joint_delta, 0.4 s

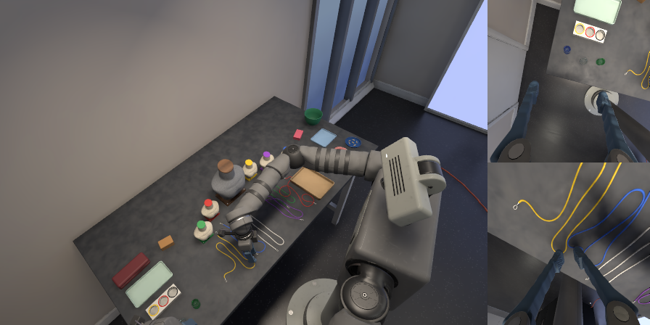R joints 83 -3 -96 80 -116 99 -158, 427 143 883, -18 4 -98, 48 -87 -12, 22. L joints 81 87 -65 102 131 -118 46, 451 544 1068, 17 -3 -98, -15 -99 0, 124. Camera 158 538 1999, 37 -55 -75, -87 -49 -7

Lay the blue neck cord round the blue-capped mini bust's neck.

R486505491511494487510500 L500500500500500499501500
